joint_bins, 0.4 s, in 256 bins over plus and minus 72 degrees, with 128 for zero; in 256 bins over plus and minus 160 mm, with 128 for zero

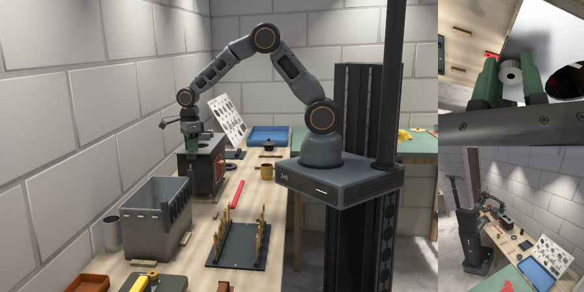R joints 45 29 101 0 50 147, 390 -325 229, 0 0 -100, -20 -98 0, 24. Torso joints 585. Base. Camera 1008 897 594, -50 -83 -26, -85 53 -4

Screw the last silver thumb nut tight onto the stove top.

128 128 128 128 128 144 107 128 128 128 128
